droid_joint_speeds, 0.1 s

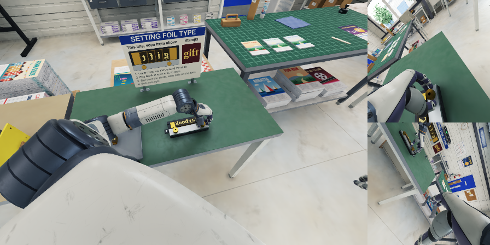R joints -5 55 15 124 75 -67 -47, 469 -340 209, 41 -12 -91, 48 87 10, 96, tips 15 -12 123, 21 106 124, 4 106 125, -13 107 122, -28 104 102. L joints 15 45 -29 111 40 -63 12, 509 229 52, -1 0 -100, -91 41 0, 29, tips 15 -25 124, 24 -68 125, 7 -69 125, -10 -40 65, -22 -40 58. Torso joints 797. Base. Head 37 54. Camera 108 44 649, 47 36 -81, 60 -80 0

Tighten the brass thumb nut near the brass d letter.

[0.00, 0.00, 0.00, 0.00, 0.00, 0.00, 0.00, 0.00, 0.000, 0.000, 0.000, 0.000, 0.000, 0.000, 0.000, 0.000, 0.000, 0.000, 0.000, 0.000, 0.000, 0.000, 0.000, -0.09, -0.72, 0.03, 0.14, -1.57, -1.09, 1.61, 0.71, 0.000, 0.000, 0.000, 0.000, 0.000, 0.000, 0.000, 0.000, 0.000, 0.000, 0.000, 0.000, 0.000, 0.000, 0.000, 0.000, 0.000, 0.000, 0.00, 0.00, 0.00]
